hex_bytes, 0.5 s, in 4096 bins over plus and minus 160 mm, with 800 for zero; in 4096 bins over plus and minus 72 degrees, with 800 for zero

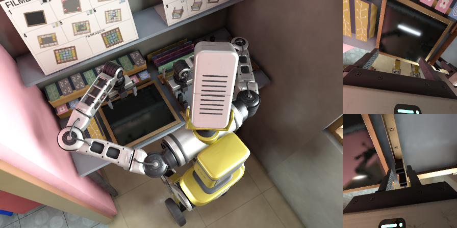R 31 1126 701, 0 100 0, 88 0 47, 38. L -229 996 591, 0 100 0, 83 0 56, 110. Base. Camera 2049, -1 89 46, 100 1 0

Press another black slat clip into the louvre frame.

9BAB7755F7FB843800A6B800800800800800800000800800800
